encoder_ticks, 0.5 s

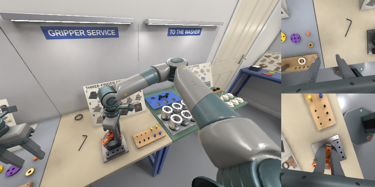R joints 100 23 -100 122 -86 80 38, 462 -44 110, 0 0 -100, -87 50 0, 15. L joints 103 61 -95 130 -81 91 -111, 460 296 161, 0 0 -100, 0 -100 0, 54. Torso joints 664. Base. Camera 136 -35 587, 75 -34 -57, -41 -91 0
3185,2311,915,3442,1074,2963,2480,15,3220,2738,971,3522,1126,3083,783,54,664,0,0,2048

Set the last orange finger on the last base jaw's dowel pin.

3174,2309,907,3441,1058,2958,2482,0,3220,2738,971,3522,1126,3083,783,54,664,0,0,2048
